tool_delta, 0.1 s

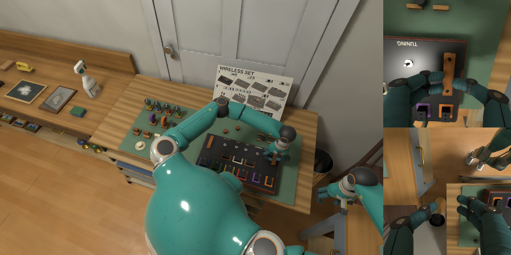R 463 904 243, 0 100 0, -95 0 31, 36, tips 0 -27 146, 12 26 147, -12 26 147. L 329 1022 485, -1 100 0, 93 1 -36, 12, tips 0 17 129, 12 -12 131, -12 -12 130. Base. Camera 1118, -7 82 56, 100 8 0

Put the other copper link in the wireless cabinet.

R500500500500500500501t500500500i500500500m500500500 L499499502499500500488t500497498i500502499m500503499 B500500500
